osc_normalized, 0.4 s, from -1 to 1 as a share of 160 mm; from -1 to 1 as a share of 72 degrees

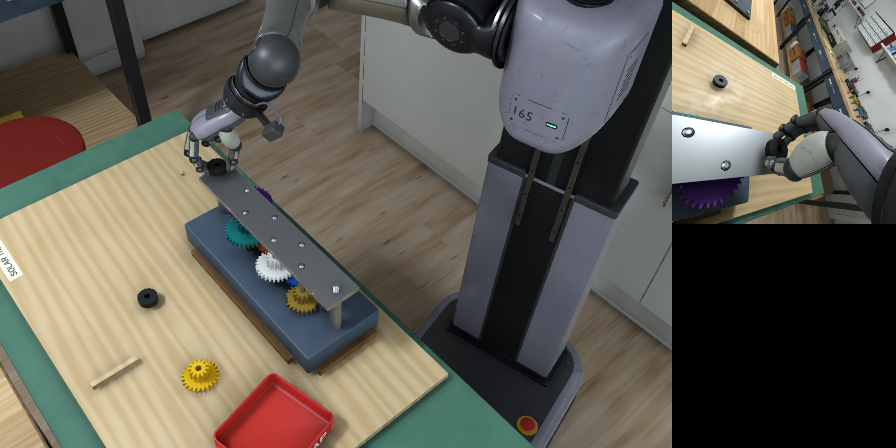R 414 -368 1013, 0 1 -100, 63 -78 0, 22, tips 12 22 104, 20 56 105, 5 57 105, -8 36 47. Base. Camera 928 239 1730, -54 -40 -74, -60 80 1

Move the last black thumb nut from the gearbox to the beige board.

[-0.004, 0.000, 0.000, 0.003, 0.005, 0.554, 0.81, 0.010, 0.046, -0.023, -0.003, -0.021, -0.006, -0.001, -0.027, -0.013, 0.000, 0.000, 0.000, 0.000, 0.000, 0.000]
